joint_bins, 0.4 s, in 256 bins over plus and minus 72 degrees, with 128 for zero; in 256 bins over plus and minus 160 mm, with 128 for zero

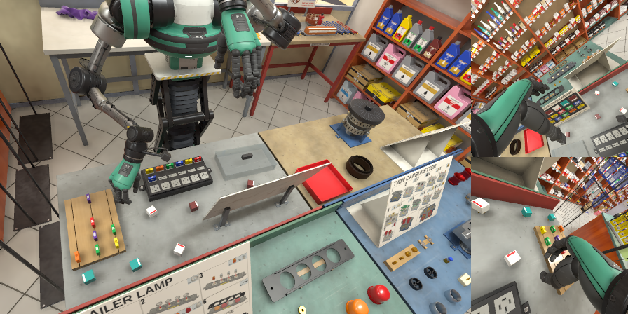R joints 0 35 -15 107 -1 -83 71, 427 -341 90, -1 0 -100, 66 -75 -1, 29, tips 15 25 125, 24 69 125, 7 69 125, -10 41 63, -21 39 58. L joints 97 0 -59 76 52 -108 61, 490 -85 555, 0 0 -100, -100 0 0, 96, tips 15 12 123, 21 -106 124, 4 -106 125, -13 -107 122, -28 -104 102. Torso joints 441. Base. Camera 940 -365 871, -52 43 -74, 45 87 19

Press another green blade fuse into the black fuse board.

163 109 133 79 112 110 156 77 128 128 128 128 128 128 128 128 128 128 128 129 128 128 128 128 128 128 128 128 128 128 255 128 128 128 128 128 128 128 128 128 128 128 128 128 128 128 128 128 128 128
